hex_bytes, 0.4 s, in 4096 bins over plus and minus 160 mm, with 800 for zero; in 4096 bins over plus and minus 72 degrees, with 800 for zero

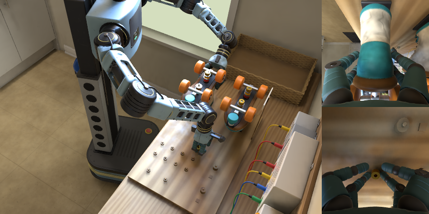R 203 1085 724, 7 100 -5, -52 -1 -86, 22, tips 19 -19 109, 19 19 109, -19 18 132, -19 -18 132. L 244 962 1005, -42 57 -70, 86 0 -51, 66, tips 19 41 131, 19 -41 131, -19 -42 131, -19 42 131. Base. Camera 1118, 2 75 66, 100 -2 0

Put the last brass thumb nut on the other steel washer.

800800800800800800CDD8008008008008008008007D07FB8008417F5800800800800800800896800800800800800800800800800800800800800800800
